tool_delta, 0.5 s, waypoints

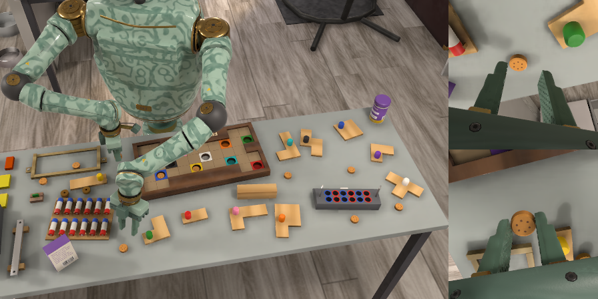R -370 1256 1048, 0 100 -1, 25 -1 -97, 27. L -291 1256 747, -13 95 -27, 89 0 -46, 36. Base. Camera 2195, 0 76 65, 100 -1 0

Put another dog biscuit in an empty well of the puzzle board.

R589507499500500500499 L463495515502494506500 B500500500
